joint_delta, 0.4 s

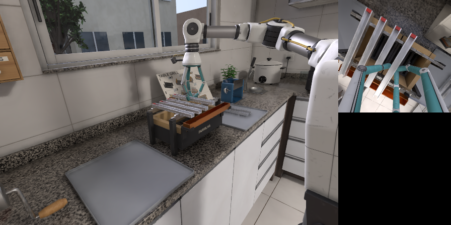R joints 113 33 -98 83 -72 93 -49, 564 -86 189, 0 5 -100, 14 -99 -5, 14, tips 0 -18 199, 5 10 196, -5 10 196. Torso joints 339. Base. Camera -21 456 421, 77 -54 -35, -59 -80 -7

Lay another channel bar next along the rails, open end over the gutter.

R491503498508493489503486t500518494i491489495m509489495 B500500500
